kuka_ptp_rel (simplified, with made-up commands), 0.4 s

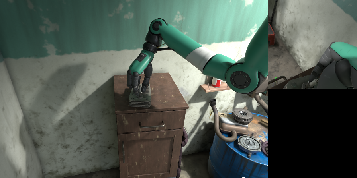R joints -31 9 100 38 -102 -75, 407 343 859, 0 0 -100, -44 90 0, 7, tips 21 37 153, 24 74 155, 8 54 93. Camera -306 542 1297, 84 -20 -50, -24 -97 0

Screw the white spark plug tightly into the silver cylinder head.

PTP_REL {A1 -0.93, A2 -7.23, A3 8.39, A4 -6.35, A5 12.59, A6 19.78}
GRIP(0.0)
SET_thumb({thumb_x 4.2, thumb_y 36.8, thumb_z -13.4})
SET_index({index_x 6.5, index_y -31.9, index_z -15.3})
SET_middle({middle_x 0.0, middle_y -1.0, middle_z -4.1})
